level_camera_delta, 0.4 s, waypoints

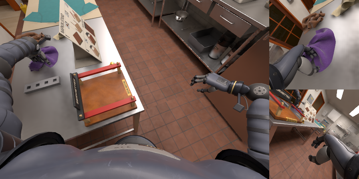R 331 499 305, -32 91 28, -67 -42 61, 34, tips 15 22 125, 24 71 126, 6 72 125, -10 40 66, -21 39 60. L -622 566 551, 0 100 -1, 85 -1 -53, 37, tips 15 -21 124, 24 -73 126, 6 -73 125, -10 -40 66, -21 -39 60. Base. Head 5 60. Camera 595, 0 87 50, 100 0 0

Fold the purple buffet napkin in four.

R500500499t500500500i500501500r500500499l500500500 L499513500500500500501t500500500i500500500m500500500r500500500l500500500 B500500500 E500500
